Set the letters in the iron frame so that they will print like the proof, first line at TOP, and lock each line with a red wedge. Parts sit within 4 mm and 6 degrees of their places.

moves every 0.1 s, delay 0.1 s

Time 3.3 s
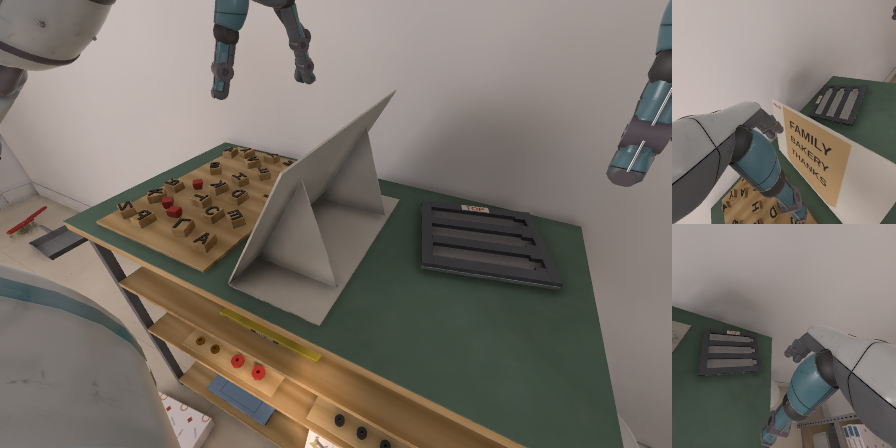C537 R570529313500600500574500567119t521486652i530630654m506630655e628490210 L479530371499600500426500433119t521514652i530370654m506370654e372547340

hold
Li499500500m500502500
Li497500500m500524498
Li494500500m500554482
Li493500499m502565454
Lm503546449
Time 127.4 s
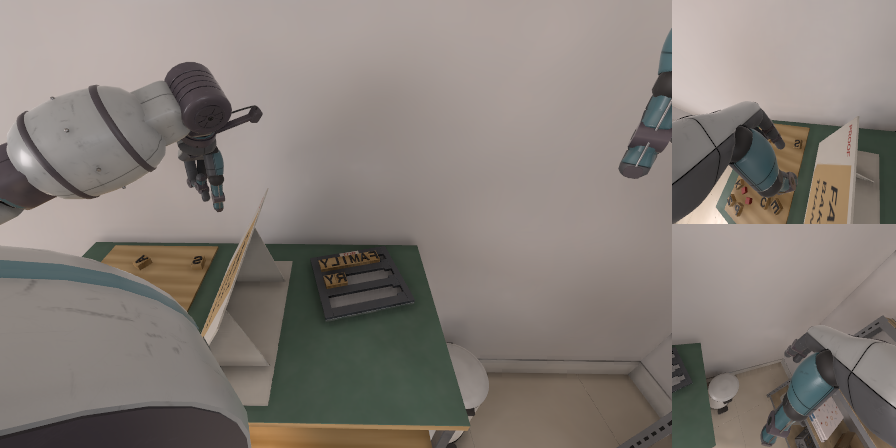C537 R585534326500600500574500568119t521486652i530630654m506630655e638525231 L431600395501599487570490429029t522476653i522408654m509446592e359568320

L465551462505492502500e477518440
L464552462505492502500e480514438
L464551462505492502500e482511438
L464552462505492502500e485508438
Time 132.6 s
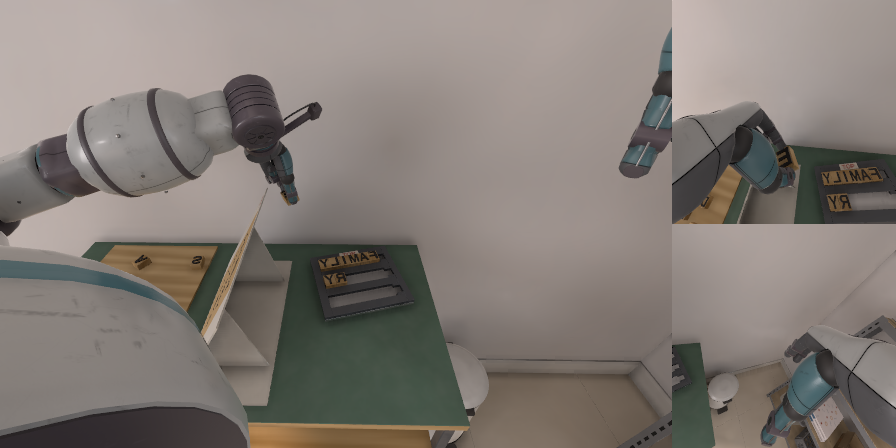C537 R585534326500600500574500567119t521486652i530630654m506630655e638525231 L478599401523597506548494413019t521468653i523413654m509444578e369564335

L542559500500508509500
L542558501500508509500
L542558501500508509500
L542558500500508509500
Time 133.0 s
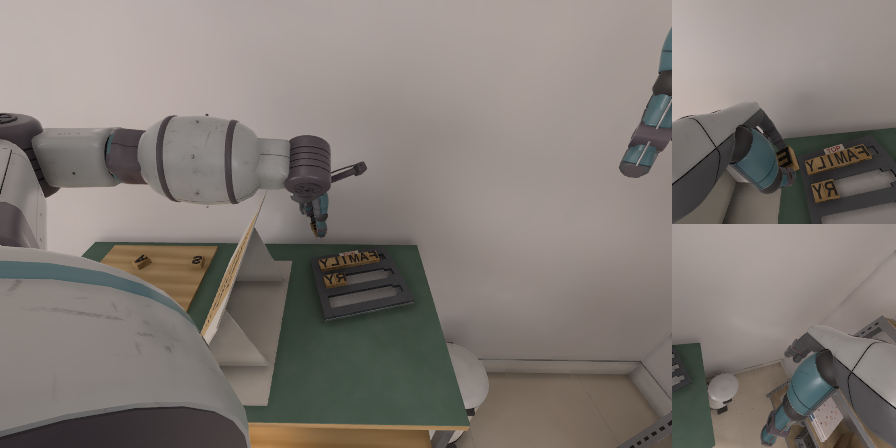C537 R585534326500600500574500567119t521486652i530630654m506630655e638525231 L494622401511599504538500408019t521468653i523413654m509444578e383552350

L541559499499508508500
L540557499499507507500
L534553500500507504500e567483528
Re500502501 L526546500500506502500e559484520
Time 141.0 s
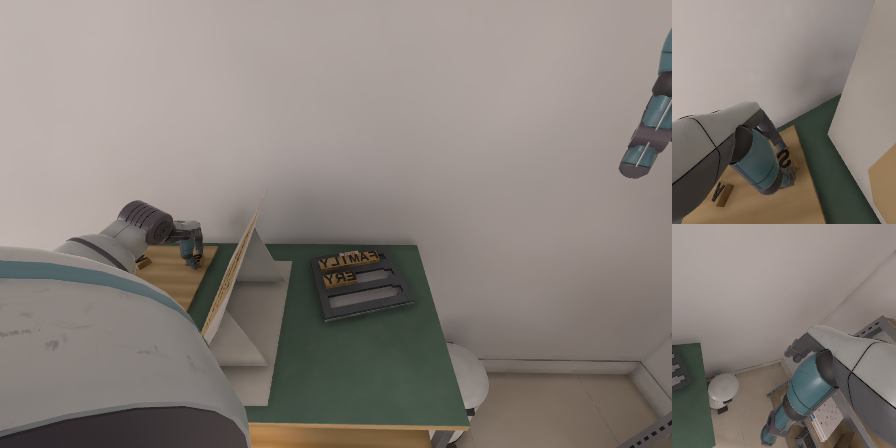C537 R585534326500600500574500568119t521486652i530630654m506630655e638526231 L399661417498600502509502400018t522469652i523415654m509445588e366618281

L513448491500518500500i503520495m500500496
L519440486500525500500t502481495i503519495m500500496
L523437482500528500500t502482496i503518496m500500496
L526437481500530499500t502483496m500500496
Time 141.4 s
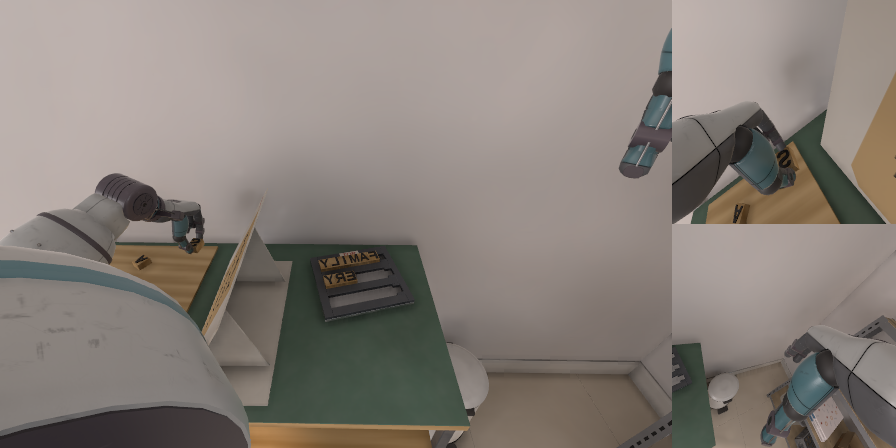C537 R585534326500600500574500568119t521486652i530630654m506630655e638526231 L405641413498600503482502402019t521469653i523415654m509445583e360609281

L527437481500530499500i502517496
L527437481499531499500t502484497i502516496m500499498
L528438481499531499500t501485497
L531439481499531499500i502515497e497477527
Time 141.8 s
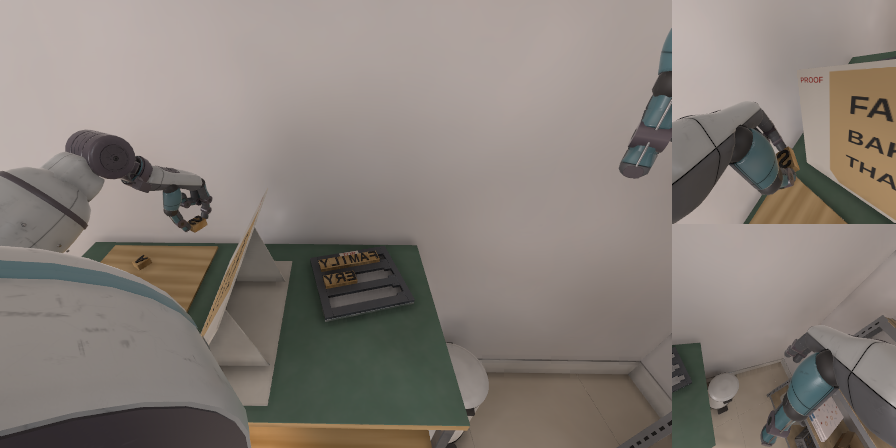C537 R585534326500600500574500568119t521486652i530630654m506630655e638526231 L416616405499600504444503417019t522469653i523415655m509445579e355599285

L536443482499530499500t501486497i502514497e500476533
L545449484499530499500
L553457486499531499500t502487497i502513497
L560468488499531500500
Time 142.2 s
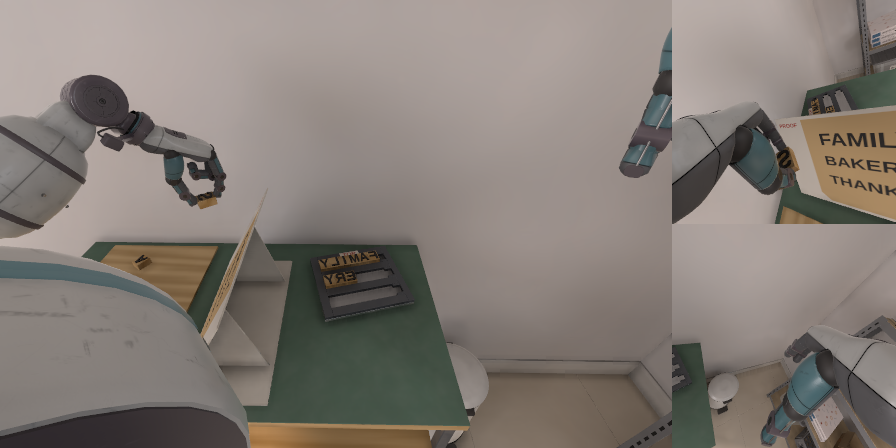C537 R585534326500600500574500568119t521486652i530630654m506630655e638525232 L432594398501600504415503447020t521469653i523415655m509444579e355590296

L565478490499531500500
L569486493498530500500e518469553
L570493494499530499500e521467552
L571500494499530499500e524465551
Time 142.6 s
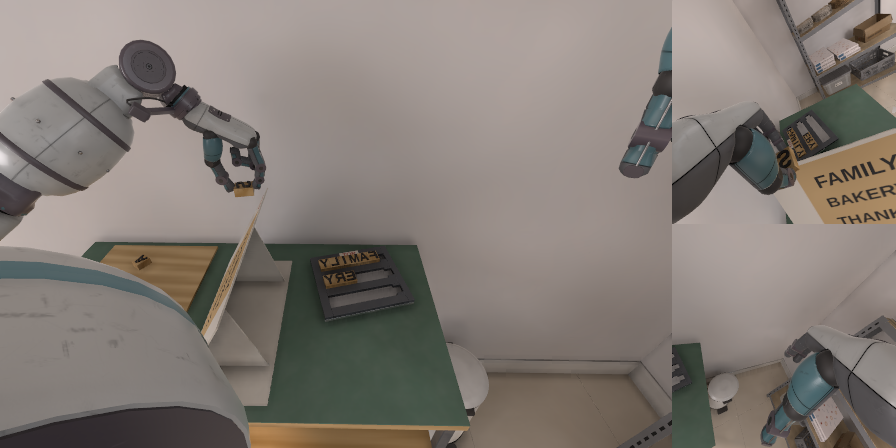C537 R585534326500600500574500567119t521486652i530630654m506630655e638525231 L457586394501600502401502486020t522469653i523415655m509444579e360581316

L568509493499530499500e526464548
L563523492499530499500e527463544
L555538490500530499500e528465539
L543552489500530499500
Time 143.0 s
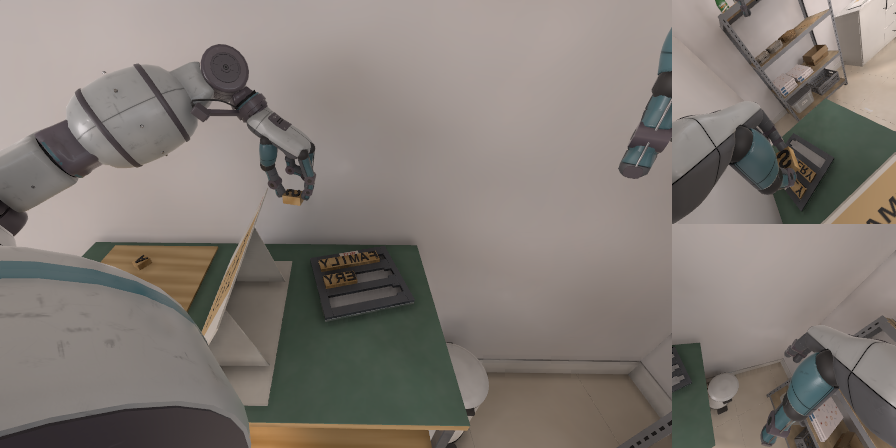C537 R585535326500600500574500568119t521486652i530630654m506630655e638525231 L483592391502600500404502528020t522469653i523415655m509444579e370566336

L531560489500530499500
L522566490500530499500
L518567490500530500500
L517568490500530500500
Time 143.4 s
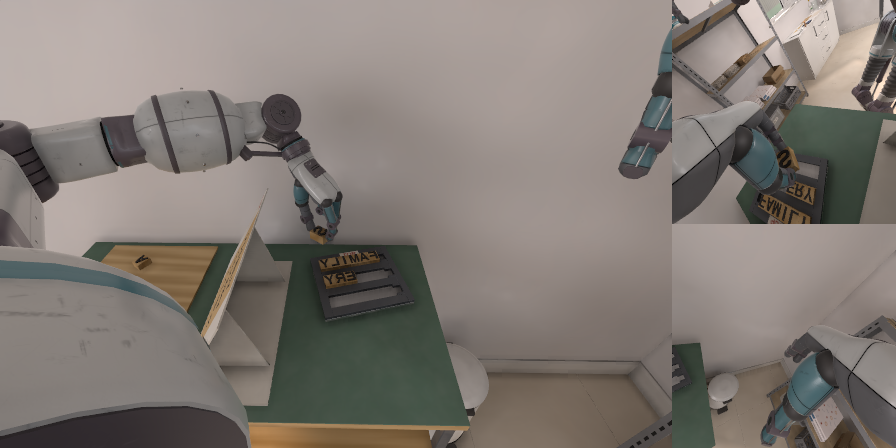C537 R585534326500600500574500568119t521486652i530630654m506630655e638526231 L496616387502600499424503565020t522469653i523415655m509444579e381554349

L517567490500530500500e552472535
L517566491500529500500e558480535
L515562491500527500500
L512553493501522500500
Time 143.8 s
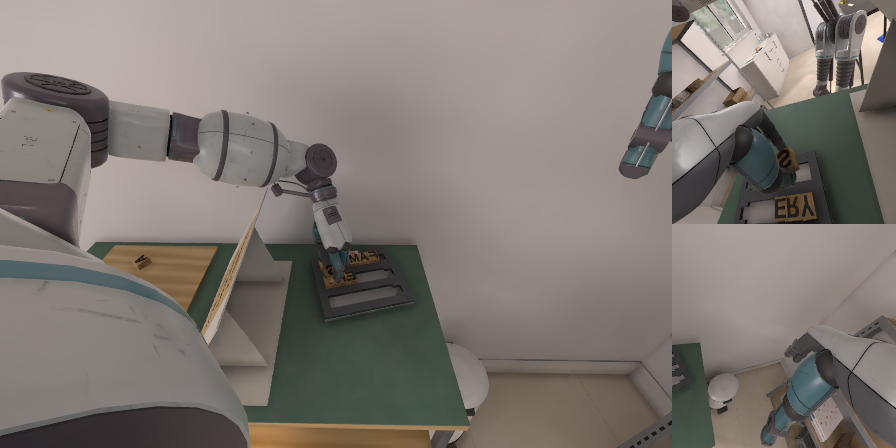C537 R585534326500600500574500567119t521486652i530630654m506630655e638526231 L502643383501600497456503590020t522469653i523415655m509444579e401543363

L508543494501516500500e543496518
L504529497501509500500e532495512
L501517499500504500500
L500507500
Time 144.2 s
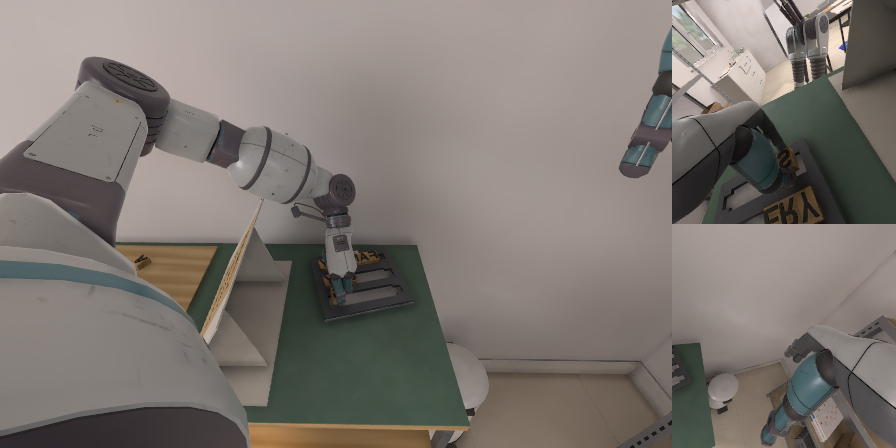C537 R585534326500600500574500567119t521486652i530630654m506630655e638525231 L504659381500600497475503597020t522469653i523415655m509444579e420541371

L499503500
hold
hold
L498501500501500499500
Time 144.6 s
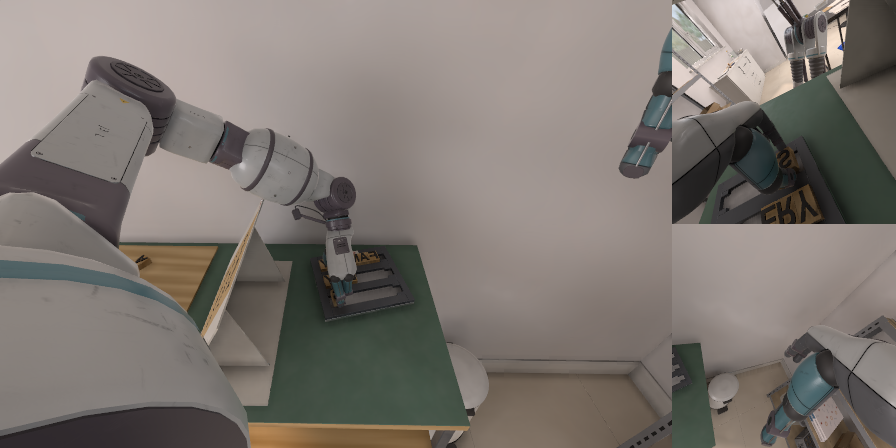C537 R585534326500600500574500568119t521486652i530630654m506630655e638526231 L505660381500600497475503597020t522469653i523415655m509444579e422541372

L497502500501500498500t500490498i501510498
L496503500501500498500t500497499i500503499
L497504500t500501500i500499500
L497504500
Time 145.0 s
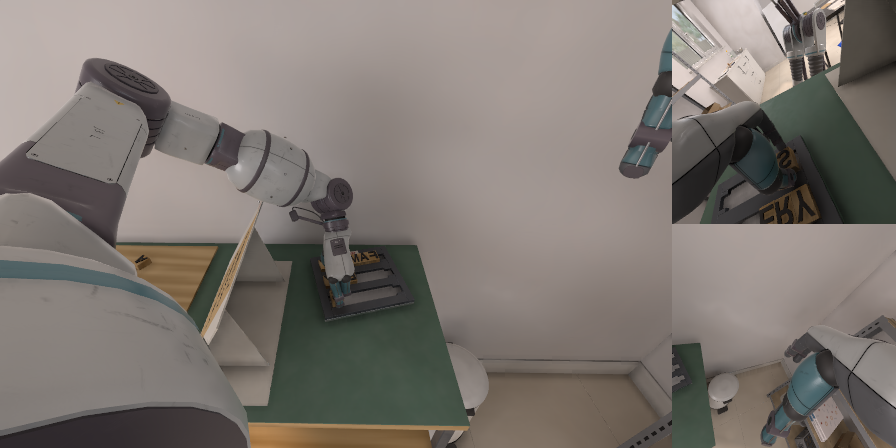C537 R585534326500600500574500568119t521486652i530630654m506630655e638526231 L504661381502600498475502597021t522470653i522414655m509444579e420541371

L498503500t500501500
L499502500i500499500
L500501500t501503500i500497500
Lt500505500i499495500m500501504
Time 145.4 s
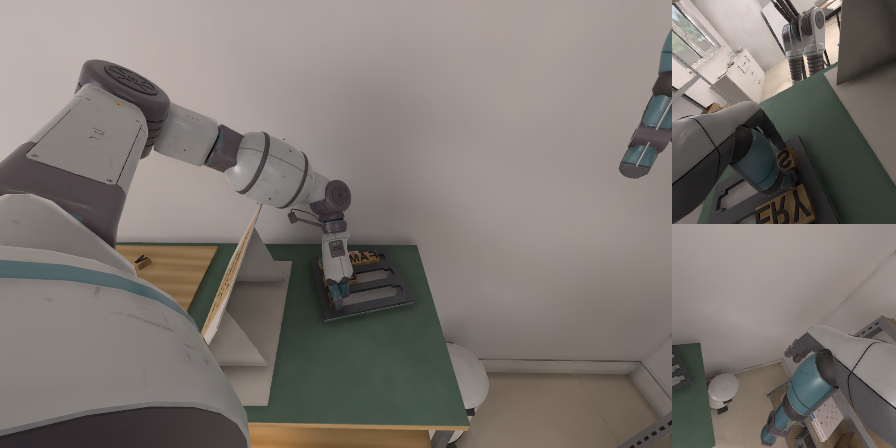C537 R585534326500600500574500568119t521486652i530630654m506630655e638526231 L503662381502600498475502597023t522472653i522412655m509444579e419542371

Lt500504500m500500507
Li500498500m500500507
L500495500m500500507
L500488500500499500500m500501506
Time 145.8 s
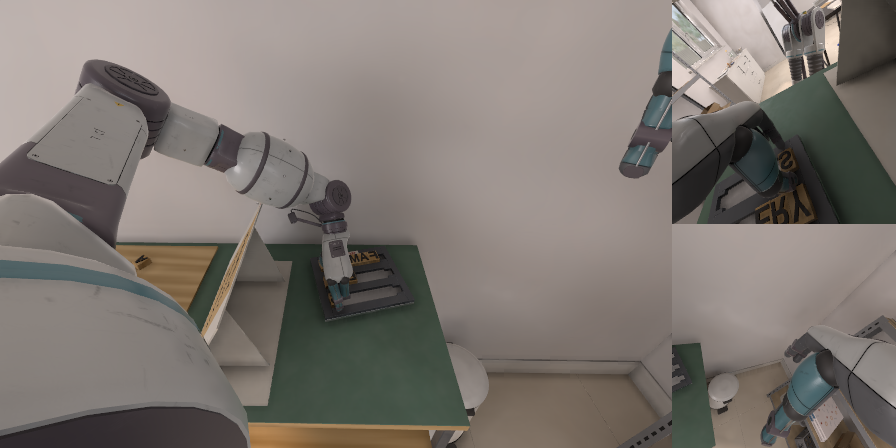C537 R585534326500600500574500568119t521486652i530630654m506630655e638526231 L503662381502600498475502597029t522476653i522408655m509445586e419542371

L500473501500495500500m500501505
L499457502500489500500
L498443505498484500500
L497436507496480500500
